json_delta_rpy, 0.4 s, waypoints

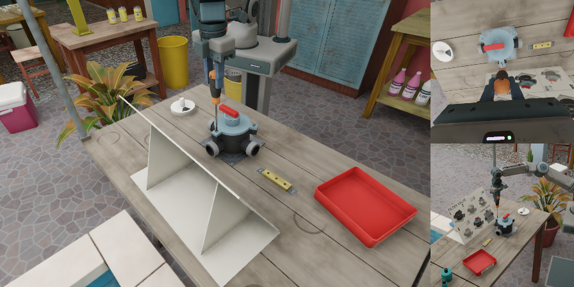R 680 254 265, -1 0 -100, 30 96 0, 30. Camera 1201 613 581, -63 -44 -65, -55 83 -3

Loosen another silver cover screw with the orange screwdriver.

{"arm": {"position": {"x": -0.3, "y": -1.8, "z": 26.4}, "rotation": {"roll": 0.2, "pitch": -0.5, "yaw": -29.9}, "grip": 0.18}}
